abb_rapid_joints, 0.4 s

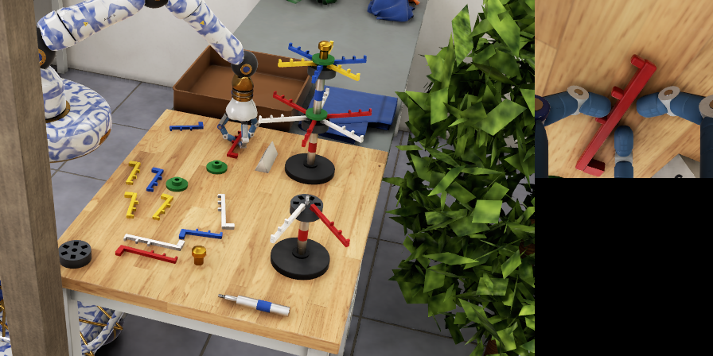R joints -39 60 -10 78 11 43 26, 526 298 -1, 0 -1 -100, 100 0 0, 27, tips 0 -22 132, 19 10 132, -19 11 132. Torso joints 588. Base. Camera 1036 -1544 1132, -18 82 -55, 96 27 7
MoveAbsJ [-38.9,60.4,-9.7,77.9,11.4,42.8,25.8], vmax, fine, tool0;
g_MoveTo 26.8;
Set_thumb [0.0,-21.6,132.1];
Set_index [18.6,10.4,132.0];
Set_middle [-18.5,10.6,132.3];
Set_torso [588.1];
Set_base [0.0,0.0,0.0];

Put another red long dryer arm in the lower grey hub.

MoveAbsJ [-38.9,60.6,-9.7,77.6,11.3,42.9,25.8], vmax, fine, tool0;
g_MoveTo 16.1;
Set_thumb [0.0,-15.9,133.0];
Set_index [12.9,7.7,132.9];
Set_middle [-12.9,7.7,133.2];
